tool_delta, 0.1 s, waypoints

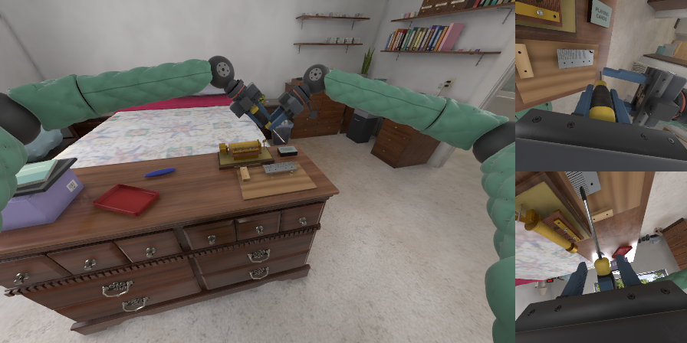R 48 232 627, -71 70 -7, 11 0 -99, 52. L 23 216 623, 67 74 7, 74 -67 8, 29. Base. Head -6 35. Camera 463, 0 58 81, 100 0 0

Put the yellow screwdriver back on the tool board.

R500500502500501500500 L500501501501499499471 B500501500 E503499
